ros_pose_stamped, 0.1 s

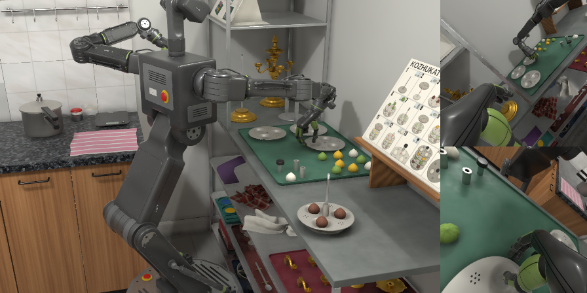R 541 -200 35, 15 -9 -98, -86 48 -17, 26, tips 15 27 125, 23 67 126, 7 68 125, -10 40 66, -21 39 59. L 231 345 313, 12 -11 -99, -72 67 -16, 96, tips 15 12 123, 21 -106 124, 4 -106 125, -13 -107 122, -28 -104 102. Base. Camera -961 -1506 800, 57 73 -37, 78 -62 -1
right_pose: {position: {x: 0.5408, y: -0.1998, z: 0.0348}, orientation: {x: -0.506, y: 0.858, z: -0.076, w: 0.041}}
right_gripper: {position: 0.0258}
right_thumb: {thumb_x: 0.0154, thumb_y: 0.0267, thumb_z: 0.1245}
right_index: {index_x: 0.0235, index_y: 0.0675, index_z: 0.1256}
right_middle: {middle_x: 0.0066, middle_y: 0.0675, middle_z: 0.1251}
right_ring: {ring_x: -0.0098, ring_y: 0.0404, ring_z: 0.0660}
right_little: {little_x: -0.0214, little_y: 0.0394, little_z: 0.0594}
left_pose: {position: {x: 0.2312, y: 0.3449, z: 0.3131}, orientation: {x: -0.399, y: 0.913, z: -0.075, w: 0.030}}
left_gripper: {position: 0.0960}
left_thumb: {thumb_x: 0.0150, thumb_y: 0.0120, thumb_z: 0.1231}
left_index: {index_x: 0.0211, index_y: -0.1057, index_z: 0.1242}
left_middle: {middle_x: 0.0040, middle_y: -0.1062, middle_z: 0.1253}
left_ring: {ring_x: -0.0125, ring_y: -0.1069, ring_z: 0.1215}
left_little: {little_x: -0.0281, little_y: -0.1044, little_z: 0.1022}
base: {forward: 0.0000, left: 0.0000, turn_left: 0.000}

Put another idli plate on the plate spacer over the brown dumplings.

right_pose: {position: {x: 0.5410, y: -0.1995, z: 0.0297}, orientation: {x: -0.505, y: 0.859, z: -0.076, w: 0.041}}
right_gripper: {position: 0.0255}
right_thumb: {thumb_x: 0.0155, thumb_y: 0.0264, thumb_z: 0.1245}
right_index: {index_x: 0.0234, index_y: 0.0667, index_z: 0.1258}
right_middle: {middle_x: 0.0066, middle_y: 0.0674, middle_z: 0.1251}
right_ring: {ring_x: -0.0098, ring_y: 0.0404, ring_z: 0.0659}
right_little: {little_x: -0.0211, little_y: 0.0396, little_z: 0.0595}
left_pose: {position: {x: 0.2314, y: 0.3449, z: 0.3128}, orientation: {x: -0.399, y: 0.913, z: -0.075, w: 0.030}}
base: {forward: -0.0002, left: -0.0001, turn_left: 0.000}
